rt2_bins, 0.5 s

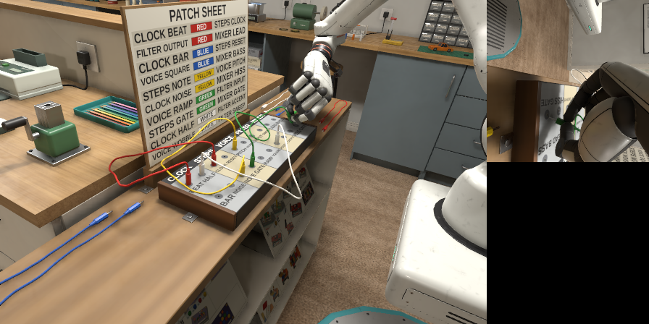R 527 -228 66, 47 47 -74, -71 70 0, 0, tips 24 53 155, 26 77 157, 9 64 89, -14 61 80, -31 59 73. Base. Camera 234 579 421, 40 -76 -51, -87 -50 6

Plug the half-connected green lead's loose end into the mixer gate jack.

0 127 126 128 128 128 128 254 128 128 128 128 128 128 128 128 128 128 128 128 128 128 128 128 128 128
